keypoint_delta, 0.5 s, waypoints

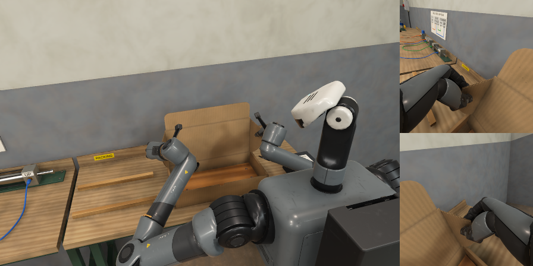R 227 622 1051, -47 64 61, 79 -1 62, 0, tips 17 39 123, 24 53 123, 6 53 124, -13 51 121. L -187 622 953, 13 64 76, 98 1 -18, 0, tips 17 -38 123, 24 -52 124, 6 -52 124, -13 -51 120. Base. Camera 1688, -3 50 87, 100 5 0

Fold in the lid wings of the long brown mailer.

R522480499493520465499520479t500494500i501507501m500507500r499507500 L480485492526520471514520481t500506500i501493500m500492500r499493500 B500500500
